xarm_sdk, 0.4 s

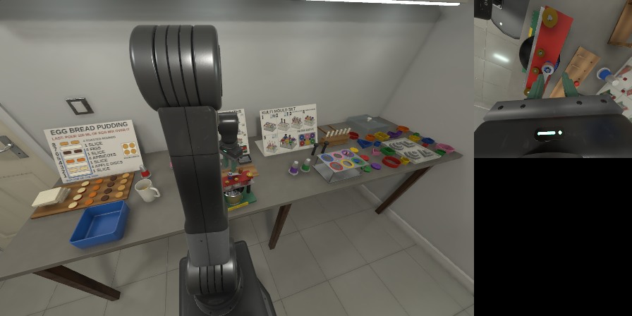R 429 -133 185, 0 0 -100, 85 52 0, 36. Base. Camera -88 -23 685, 74 -20 -65, -27 -96 0
arm.set_servo_cartesian([428.9, -132.8, 184.9, 179.8, -0.2, 121.4])
arm.set_gripper_position(277)
base.move(0.0, 0.0, 0.0)

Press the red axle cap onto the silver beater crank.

arm.set_servo_cartesian([478.0, -151.8, 186.4, 179.8, -0.3, 104.7])
base.move(0.0, 0.1, 0.0)
